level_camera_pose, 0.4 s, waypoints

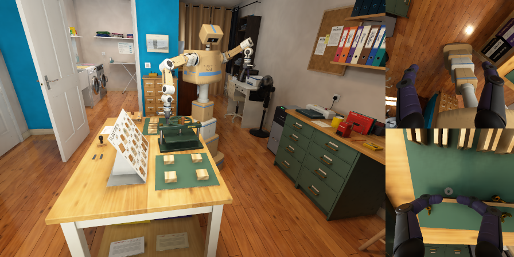R -179 629 1393, 0 100 1, -21 0 98, 25, tips 0 -21 130, 0 20 131. L 509 281 1817, 0 100 0, -69 0 -72, 126, tips 0 75 146, 0 -74 147. Base. Camera 1464, 2 41 91, 100 -5 0
R455657598500600501479500598025t500500500i500500500 L627570704500600500431500428126t500500500i500500500 B500500500

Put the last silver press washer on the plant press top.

R455664597500600500479500598025t500499500
